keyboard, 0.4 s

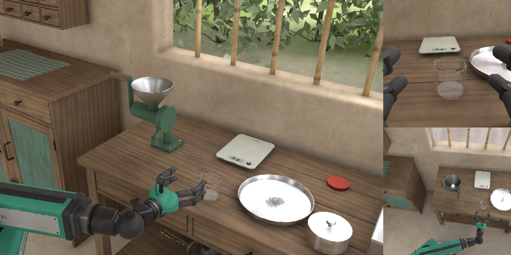R 3 721 982, 61 -2 79, 79 0 -61, 96, tips 18 -56 147, 18 56 146, -18 56 146, -18 -56 147. Camera 1629, 1 48 88, 100 -2 0

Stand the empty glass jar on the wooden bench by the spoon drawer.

esc
